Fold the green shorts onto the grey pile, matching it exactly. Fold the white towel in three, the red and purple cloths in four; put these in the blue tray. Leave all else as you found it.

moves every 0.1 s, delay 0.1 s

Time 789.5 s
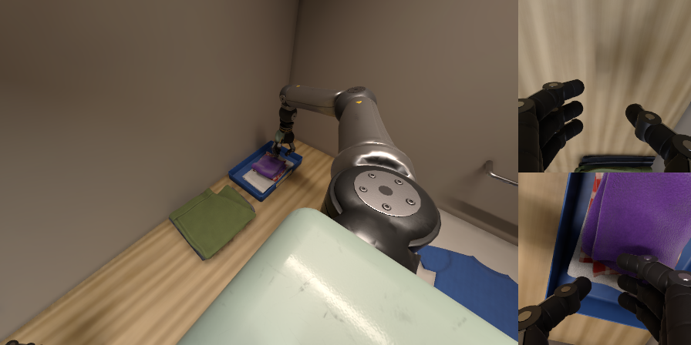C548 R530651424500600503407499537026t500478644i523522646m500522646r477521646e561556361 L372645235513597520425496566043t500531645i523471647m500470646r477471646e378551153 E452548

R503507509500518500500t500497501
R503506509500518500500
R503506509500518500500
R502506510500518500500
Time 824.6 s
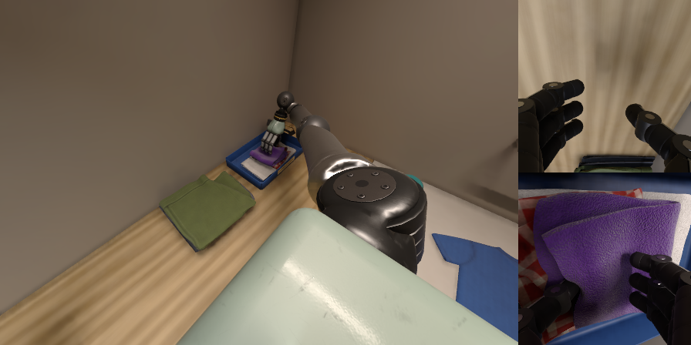C548 R514641421476594474443465426050t500465645i523533646m500533647r477533647e540575361 L371620235513597520425496567043t500531645i523471647m500470646r477471646e380544150 E452548

R500499499502500497500
R500499500
hold
R500499498501499500500
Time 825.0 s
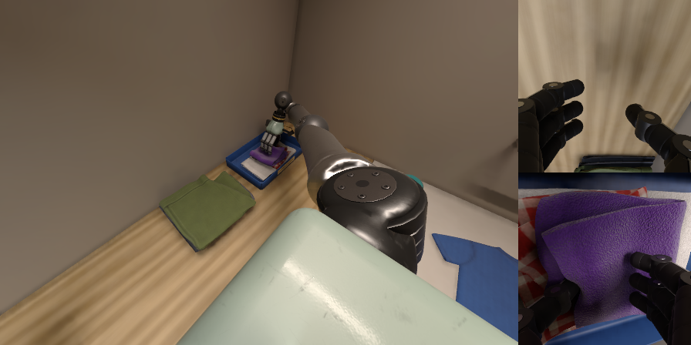C548 R514641422480595476442469425050t500465645i523533646m500533647r477533647e539575362 L371620235513597520425496567043t500531645i523471647m500470646r477471646e380544150 E452548

R500499498
R500499498500500500500
hold
hold
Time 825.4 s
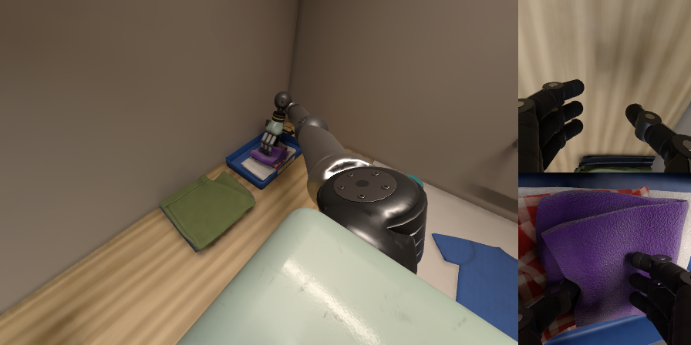C548 R514641422480595477442469424050t500465645i523533646m500533647r477533647e539575362 L371620235513597520425496567043t500531645i523471647m500470646r477471646e380544150 E452548

R501499499t500502500i500499500m500498500r500498500
R502499500501500499500t500505500i500495500m500494500r500495500e501497501
R502499500e502496501
R503499500t500505500i500495500m500494500r500495500e501498501
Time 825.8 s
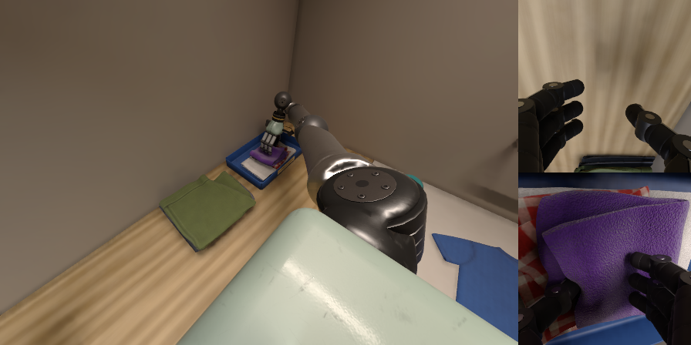C548 R514641422481595477442470424044t500467645i523531646m500530647r477530647e540574362 L371620235513597520425496567043t500531645i523471647m500470646r477471646e380544150 E452548

R502499500501500500500t500505500i500495500m500494500r500495500e500499500
R502500500t500505500m500494500r500495500e500498501
R502500500501500499500t500505500i500496500m500494500r500495500e500498501
R502499500501500499500t500505500i500496500m500494500r500495500e500499500
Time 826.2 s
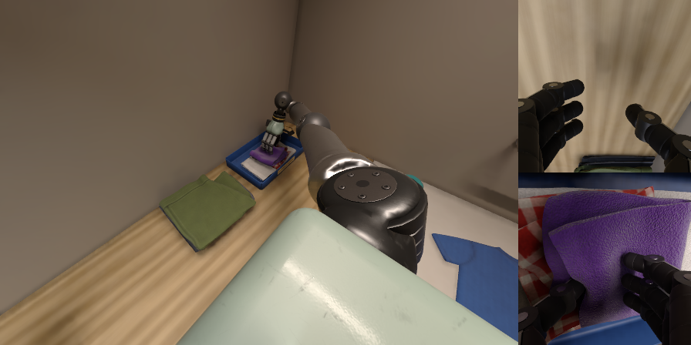C548 R515642423481596478442471424033t500473645i523526646m500523647r477525647e541573362 L371620235513597520425496567043t500531645i523471647m500470646r477471646e380544150 E452548

R501499500t500505500i500496500m500494499r500495500e499500500
R502499500501500500500t500505500i500496500m500494499r500495500e499501500
R502500500501500499500t500505500i500496500m500494499r500495500e499500500
R502500500501500499500t500505500i500496500m500495500r500495500
